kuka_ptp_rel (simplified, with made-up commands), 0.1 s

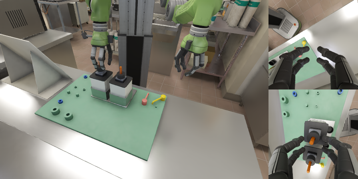R joints -8 -43 84 69 133 127 -24, 440 -159 1024, 15 -1 -99, -96 24 -15, 49, tips 18 -32 147, 18 33 147, -18 32 147, -18 -32 147. L joints 2 -12 77 47 121 146 -23, 512 214 1052, 0 0 -100, 79 61 0, 21, tips 18 18 147, 18 -18 146, -18 -18 147, -18 18 147. Torso joints 841. Base. Camera 1013 -21 1353, -77 2 -64, 0 100 4

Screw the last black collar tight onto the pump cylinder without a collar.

R: PTP_REL {A1 0.44, A2 1.47, A3 -0.42, A4 -1.46, A5 -1.09, A6 2.17, A7 -10.23}
R: GRIP(49.2)
L: PTP_REL {A1 0.00, A2 0.02, A3 -0.41, A4 0.25, A5 0.24, A6 -0.31, A7 0.24}
L: GRIP(21.1)
SET_torso({t1 1.9})
